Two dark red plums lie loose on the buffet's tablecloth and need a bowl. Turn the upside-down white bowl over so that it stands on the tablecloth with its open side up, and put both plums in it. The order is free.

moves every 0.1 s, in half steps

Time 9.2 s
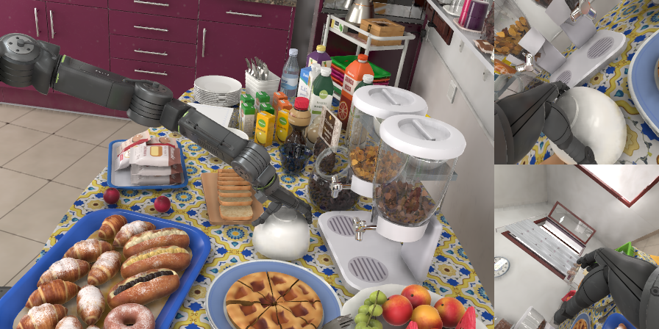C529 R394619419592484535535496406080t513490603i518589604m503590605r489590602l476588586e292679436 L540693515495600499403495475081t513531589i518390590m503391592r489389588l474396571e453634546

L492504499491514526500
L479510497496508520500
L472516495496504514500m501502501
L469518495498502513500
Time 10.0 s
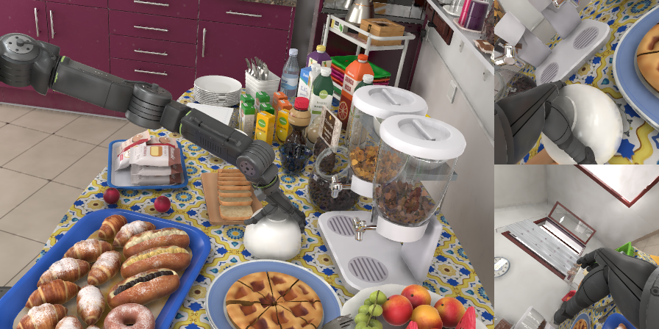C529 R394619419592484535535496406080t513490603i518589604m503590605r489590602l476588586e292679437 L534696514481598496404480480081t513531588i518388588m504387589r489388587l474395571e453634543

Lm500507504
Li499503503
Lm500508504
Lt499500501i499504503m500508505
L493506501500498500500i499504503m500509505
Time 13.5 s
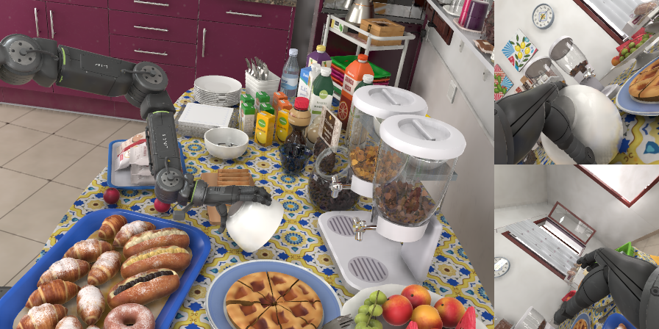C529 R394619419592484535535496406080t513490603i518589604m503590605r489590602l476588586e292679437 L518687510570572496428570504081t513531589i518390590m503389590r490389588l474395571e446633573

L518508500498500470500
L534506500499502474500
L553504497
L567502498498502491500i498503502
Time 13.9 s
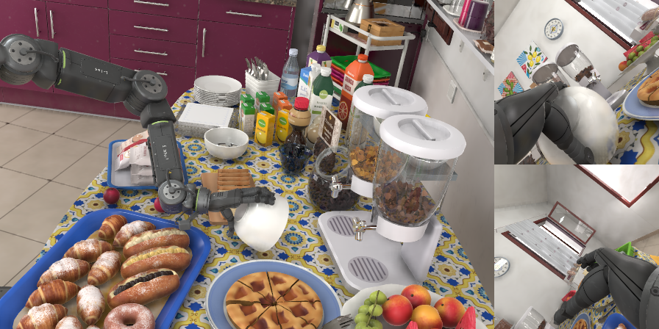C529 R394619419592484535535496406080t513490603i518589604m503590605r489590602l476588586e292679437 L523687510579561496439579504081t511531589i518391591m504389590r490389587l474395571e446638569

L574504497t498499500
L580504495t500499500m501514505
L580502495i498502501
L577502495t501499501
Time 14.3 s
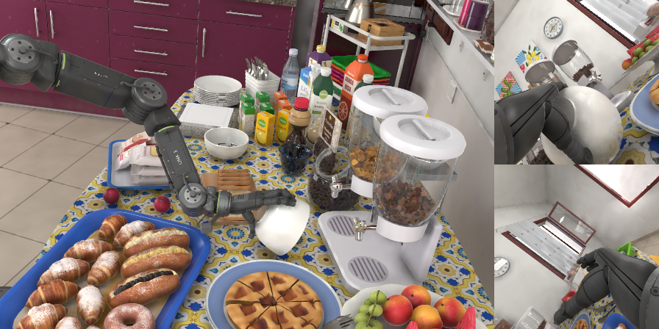C529 R394619419592484535535496406080t513490603i518589604m503590605r489590602l476588586e292679437 L536688510579561496439579504081t511531588i517391590m503390591r490389588l474395571e447641563

L563502497t501499501i499502501
L543502498t501499501
L520502499m501512505
L502502499i500500501
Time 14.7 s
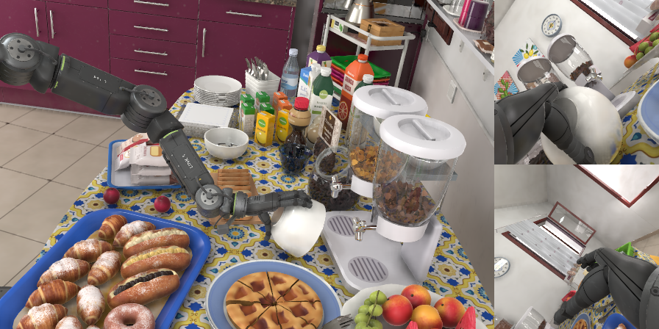C529 R393619419592484535535496406080t513490603i518589604m503590605r489590602l476588586e292679437 L544687509579561495439579504081t513531588i517392591m503391591r490389588l474395571e448643557

L489502499t500499501m501511505
L482502500i500500501
L481498503500500500500i500501500
L484492503501500504500m500511505
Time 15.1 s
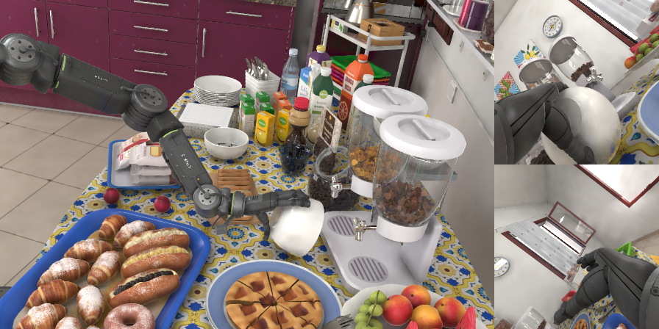C529 R394619419592484535535496406080t513490603i518589604m503590605r489590602l476588586e292679437 L543687509580560496440580504081t513531589i517391591m505391591r490389588l474395571e448642559

L491482502499500511500i500500499m500510505
L498472504500502518500t500501500i500499499m499508505
L505466503501500528500i500498499m499506504
L508466504501500536500m498503501
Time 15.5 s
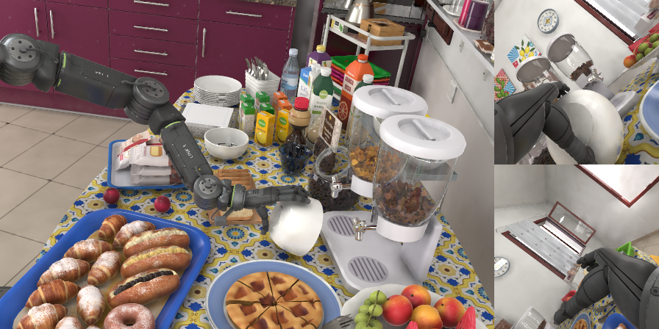C529 R394619419592484535535496406080t513490603i518589604m503590605r489590602l476588586e292679437 L542684510574567496433574504081t513531589i517390590m504398596r490389588l474395571e448638563

L507468499501500541500m499497499
L504472499502502546500m499492496
L500478500503502547500t498499500m500492496
L497486500503502547500t499500500i500504503m500501502r500503502l501503504
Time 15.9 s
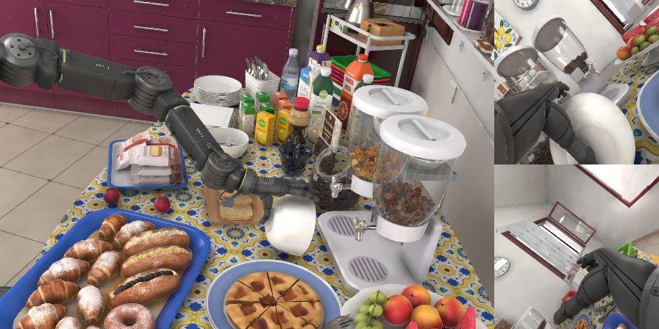C529 R394619419592484535535496406080t513490603i518589604m503590605r489590602l476588586e292679437 L543680510555583497417555505081t513531589i517390590m503392593r490389588l474395570e450632565

L493498501502500546500i500510508m500510508r500509507l502507508
L489506499501500541500t501500500i500513510m500512509r500512509l502511510
L484506500502500530500i500513509m500512508r500512508l501511509
L480500501500502518500i500514508m500513506r500512508l500510508
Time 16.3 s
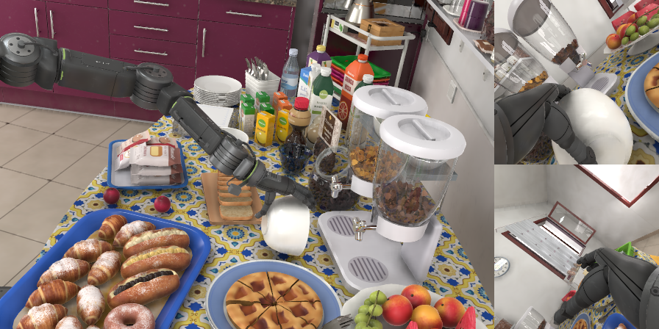C529 R394619419592484535535496406080t513490603i518589604m503590605r489590602l476588586e292679437 L541681510534594498406534505081t513531589i518400599m503404602r490401597l477406581e451629563

L477496501501500510500i500503501m500513503r500512505l500510507
L479496503i500499498m500512501r500512503l500509506
L476496502t499495504i500507503m500499500r500506501l500503502
L470494502t499493506i500509504m500497501r500504500l500501501
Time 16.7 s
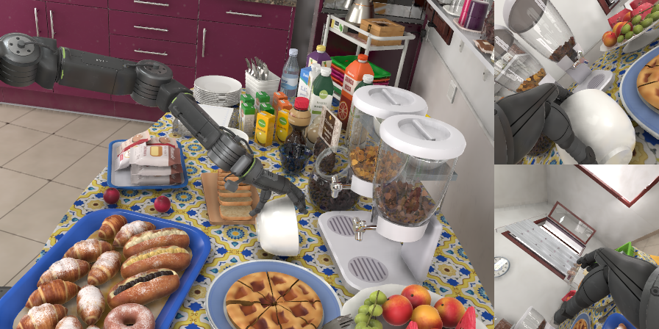C529 R394619419592484535535496406080t513490603i518589604m503590605r489590602l476588586e292679437 L538680510530595498405530505081t513530590i517408603m503417605r490415602l476416588e451628565

L466494503t500493505
L463494503t500495503i500504501m500501500r500502500l500501501
L463498503t500496502r500502500
L463500503
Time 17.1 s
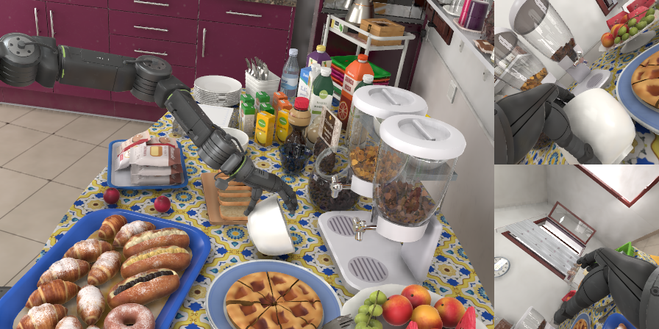C529 R394619419592484535535496406080t513490603i518589604m503590605r489590602l476588586e292679437 L532680511530595499405530505081t513524594i517417606m503414606r490417602l476417589e449626569

L457504502i500501500m500501500l500501500
L454508502499500498500t500498502i500502501m500501500
L450512503500502497500t500504498i500500499m500502500r500502500l500501500
L450514503499500496500t500500501i500501499m500504500
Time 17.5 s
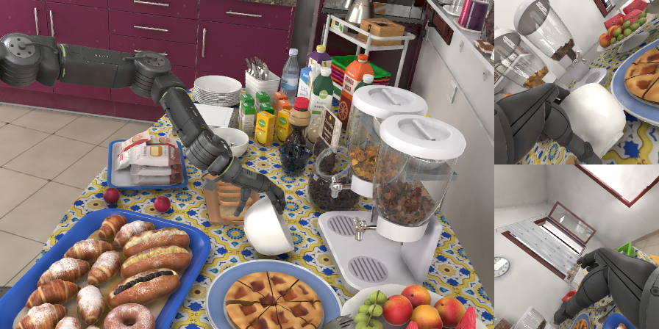C529 R394619419592484535535496406080t513490603i518589604m503590605r489590602l476588586e292679437 L525681511531595498405531505081t513522596i517418606m503415605r490419602l477421590e448625573

L449516504t500494504i500496499m500504500
L447516503500500497500m500504500
L446518504500500497500t500496502i500505501m500501500r500503500l499499500
L444518503t500502498
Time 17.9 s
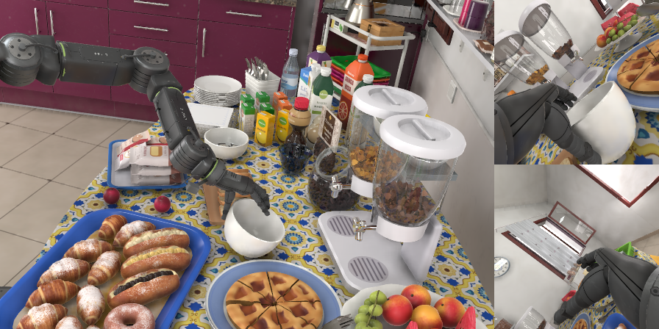C529 R394619419592484535535496406080t513490603i518589604m503590605r489590602l476588586e292679437 L517684511533594498406533505081t513518599i517416606m504420605r490421602l477422591e447624577

L446518504500500497500t500501499i500508501m500501500r500504500
L449514504i500504500l500501500
L457512502l500502501
L470508502i500502500m500502500r500502500
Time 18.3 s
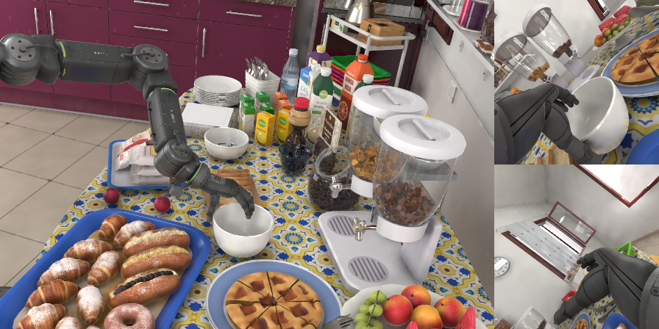C529 R394619419592484535535496406080t513490603i518589604m503590605r489590602l476588586e292679437 L509687512534594498406534505081t513519598i517424606m504421605r490424602l477423591e446623579

L483504501t500498501m500502500r500496500l500496499
Lt500503499i500496499m500499500
Lt500497502
L497498500t500492505m500499500
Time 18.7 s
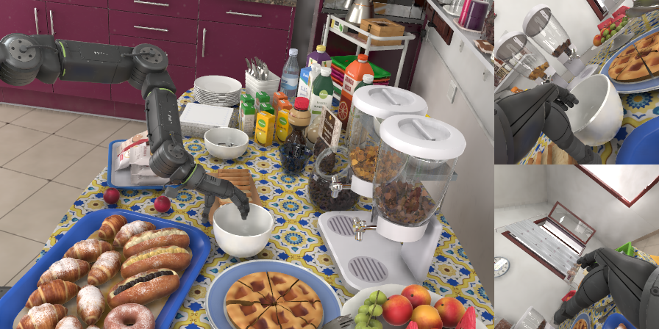C529 R394619419592484535535496406080t513490603i518589604m503590605r489590602l476588586e292679437 L507688512534594498406534505081t513519599i517422606m504421605r490421602l477421590e445623579

hold
Lt500493503
Lt500491502
L497488500t500491502i500504500m500502499
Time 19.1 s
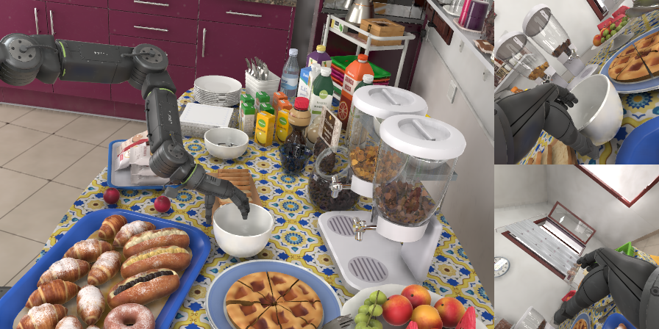C529 R394619419592484535535496406080t513490603i518589604m503590605r489590602l476588586e292679437 L507688512534594498406534505075t513508604i517421605m504421605r490420602l477421590e445623579

L497476500t501473503i500514500m500507499
L496452501t500497500i500499500m500499500
L493430504498502501500t500502499
L478424514495506504500t500508498
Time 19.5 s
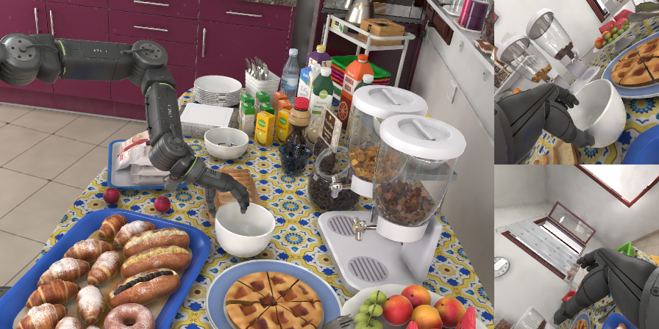C529 R394619419592484535535496406080t513490603i518589604m503590605r489590602l476588586e292679437 L506682512534594498406534505064t513499605i517423606m504422605r490420602l477420590e445620581

L458428528491510508500t500504499
L431444543486516514500t500501500
L409458556483520520500e431412582
L395470565480524522500t500499500
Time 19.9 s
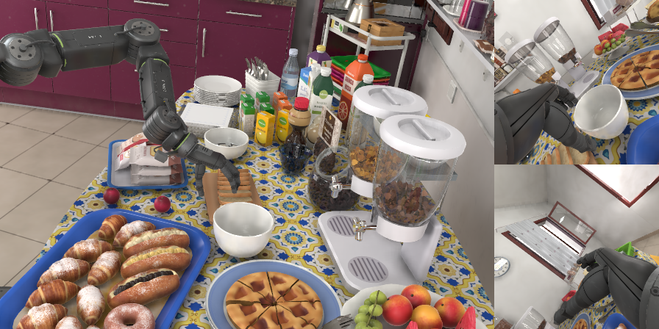C529 R394619419592484535535496406080t513490603i518589604m503590605r489590602l476588586e292679437 L497672518527596489405528511069t513502605i517421605m504420605r490420602l477420590e438608591

L388476569478524524500
L386482570477526525500
L385484569478526527500
L386490570478526527500
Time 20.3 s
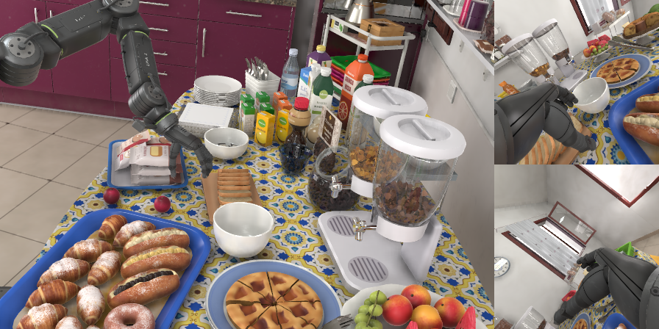C529 R394619419592484535535496406080t513490603i518589604m503590605r489590602l476588586e292679437 L478668529512596475404518522068t513501604i517421605m504420605r490420602l477420590e421593604

L385498569480524525500
L387508567478524524500
L388518566480522522500
L390528568480522522500
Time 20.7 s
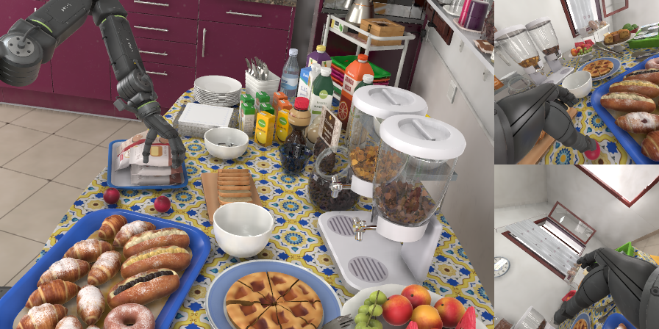C529 R394619419592484535535496406080t513490603i518589604m503590605r489590602l476588586e292679436 L460669540496593463406509533068t513501604i517421605m504420605r490420602l477420590e403585610

L390534568481522521500
L393536565483520520500
L397536561484520519500
L417530550487516516500
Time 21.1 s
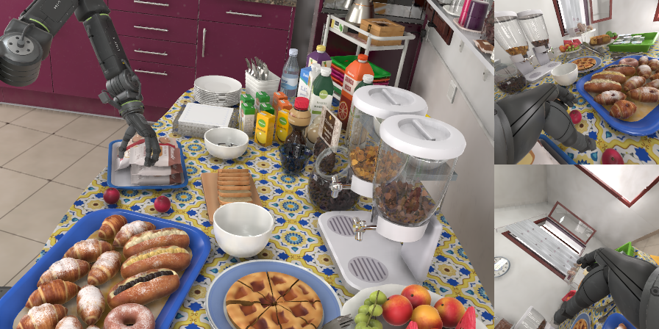C529 R394619419592484535535495406080t513490603i518589604m503590605r489590602l476588586e292679436 L442675550482587455410503543068t513501604i517421605m504420605r490420602l477420590e391584612

L437522538490512513500
L463514521
L481506511
hold
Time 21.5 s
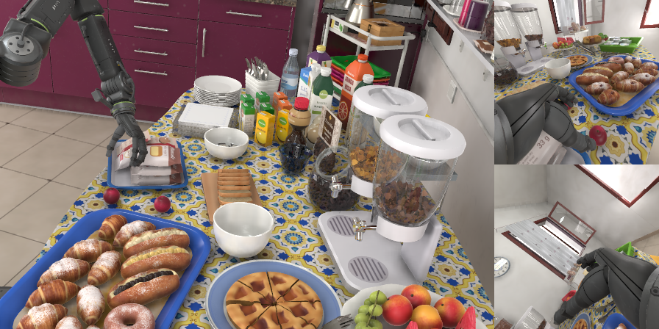C529 R394619419592484535535495406080t513490603i518589604m503590605r489590602l476588586e292679437 L434677555475584452412501548068t513501604i517421605m504420605r490420602l477420590e388583612

hold
hold
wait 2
L499500498
L499502498
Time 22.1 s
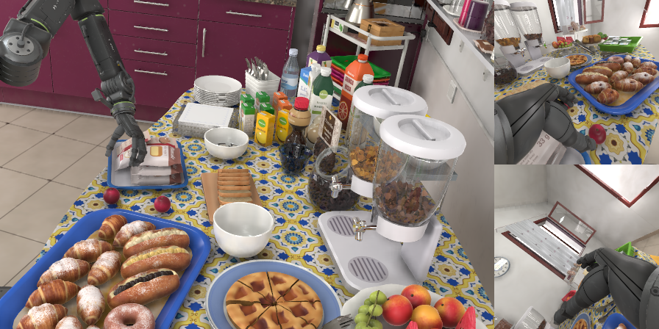C529 R394619419592484535535496406080t513490603i518589604m503590605r489590602l476588586e292679437 L433678555474584452412500548068t513501604i517421605m504420605r490420602l477420590e389583612

hold
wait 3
Li501499500
Lt500503500i501496500m500498500r500511499l500502501
Lt500507499i502493499m501494500r500531490l502523502
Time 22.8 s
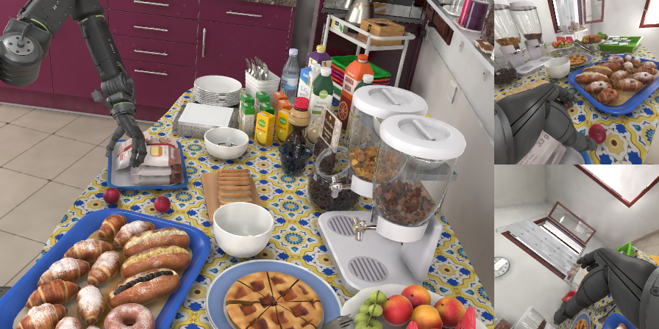C529 R394619419592484535535496406080t513490603i518589604m503590605r489590602l476588586e292679437 L433678555474584452412500548070t513502604i518419605m504420605r490423602l477421590e389583612

Lt500508499i502493499m502491500r501542470l506544487
Lt500507499i501494499m502492500r502532459l505542466
Lr501514467l501522462
Li500499500
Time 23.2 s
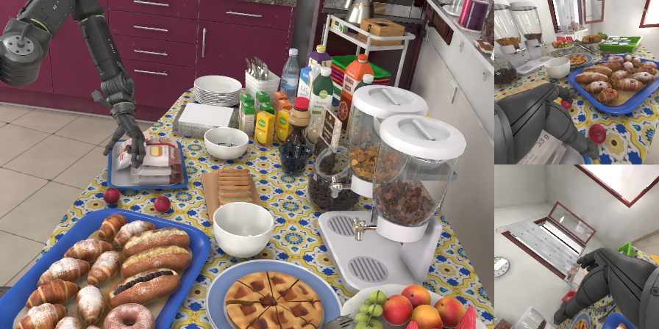C529 R394619419592484535535496406080t513490603i518589604m503590605r489590602l476588586e292679437 L433678555474584452412500548081t512511603i520410604m506411605r491466562l481469561e389583612

Lr500500495
L500498500500502500500t500498501i500502501m500502500r500500498l501499496
L499502498502504499500t500493501i500507501m500507500
L496506495503510497500t500488501i500512501m500512500
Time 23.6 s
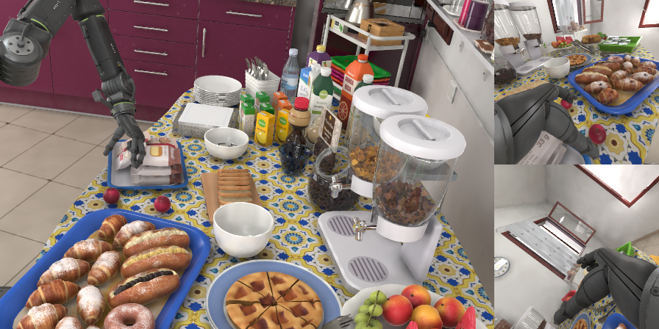C529 R394619419592484535535496406080t513490603i518589604m503590605r489590602l476588586e292679437 L434678555474584453413500549081t513508604i520414605m506413605r491466556l482468551e389583612

L494514490505518493500t500493501i500511500m500511500
L493522482508528491500t500495500i500504500m500505500
L492528478511536488500l500500499
L489532475512540487500t500492500i500501500m500502500r500500499
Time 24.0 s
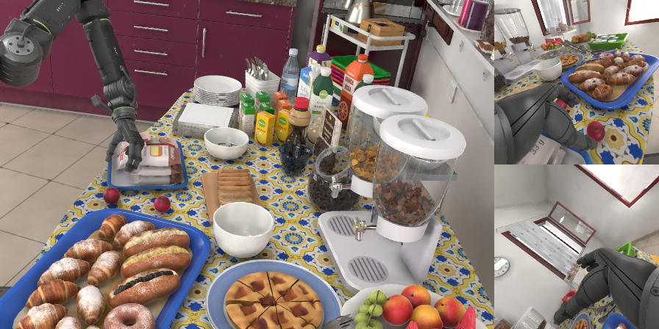C529 R394619419592484535535496406080t513490603i518589604m503590605r489590602l476588586e292679437 L433681553471587460420502560064t513499605i520423606m506423605r491466556l482468551e394585612

L488532473513542484500t500498500
L488532473513542484500t500496500i500502500m500503500
L488534473513542484500t500501500m500501500
L488534476512540487500
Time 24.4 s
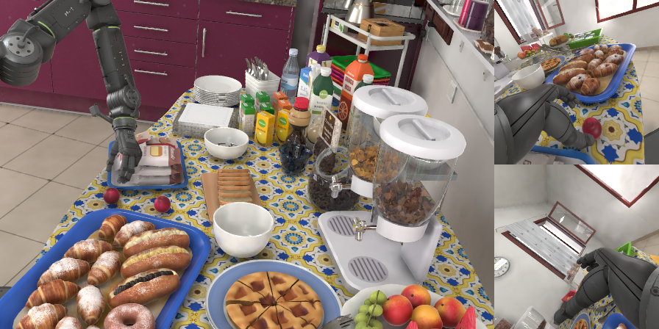C529 R394619419592484535535496406080t513490603i518589604m503590605r489590602l476588586e292679437 L431687549471592473437503578058t513495605i519425605m505425605r491467555l482468550e403588611

L490536479511534488500m500499500
L491538484508526491500
L492540488505516493500i500499500
L492542494t500499500i500501500m500502500
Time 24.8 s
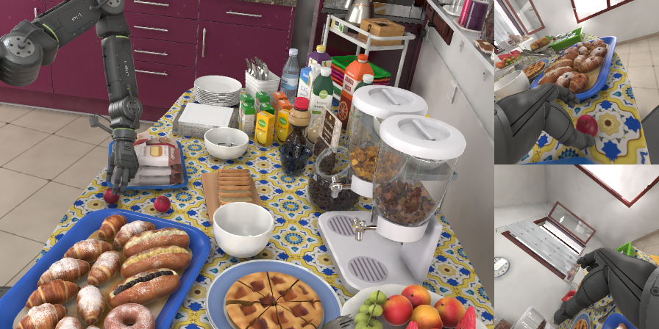C529 R394619419592484535535496406080t513490603i518589604m503590605r489590602l476588586e292679437 L430694546473595483452502587059t513496605i519425606m506424605r491467555l482468550e411592609

L493540495502504499500t500493500i500507500m500507500
L495536497502502499500t500489500i500511500m500512500
L496526498t500489500i500511500m500512500
L496516498t500489500i500512500m500512500
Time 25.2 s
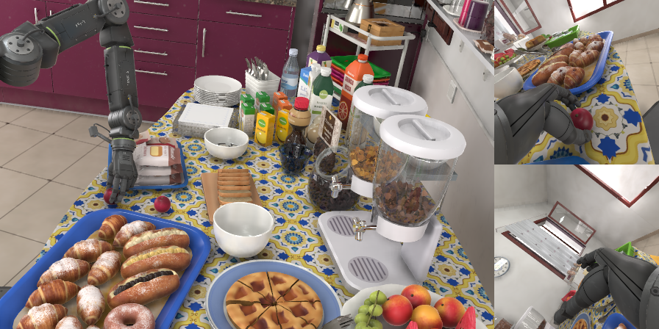C529 R394619419592484535535496406080t513490603i518589604m503590605r489590602l476588586e292679436 L429701545473595484453502588040t513487605i519435606m505435605r491467555l482468550e413598609

Lt500500499i500501500m500501500
Lt500496499i500500499m500502498l500499499
L498502501t500490498i500501499m500503498r500500498l501500498
L498500501i500503499m500504498l501500498
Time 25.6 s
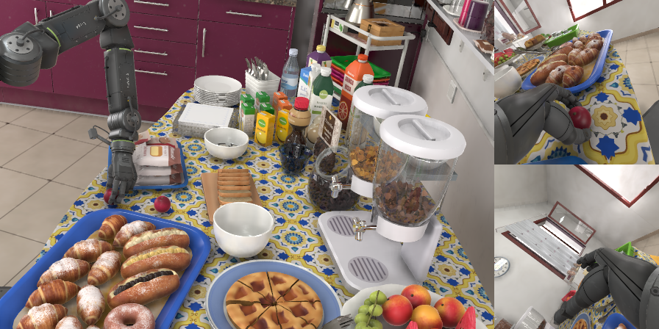C529 R394619419592484535535496406080t513490603i518589604m503590605r489590602l476588586e292679437 L429702545473595484453501588037t513486604i520437605m506436605r491466554l482467549e414599609

Lt500488499i500506500m500507499r500500497l501500498
Ll501500498
Li499506499m499508498r500500498l500500498
Lt500489498m499508498r500500498l500500498
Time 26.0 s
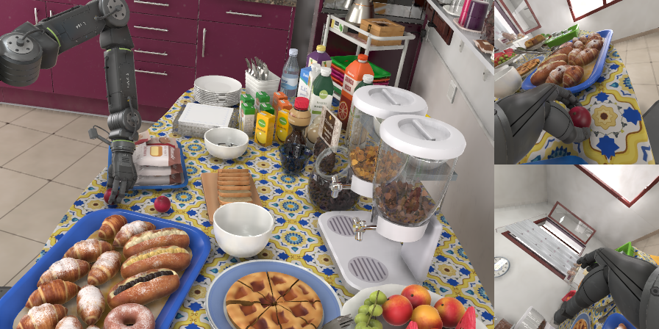C529 R394619419592484535535496406080t513490603i518589604m503590605r489590602l476588586e292679437 L429701545473595484453501588035t513485605i520439605m505437605r492467551l482467546e414599609

Lr500500498l500500498
hold
L498494501m500506499r500499498l500499498
L500482500500496500500
L503460497500492497500
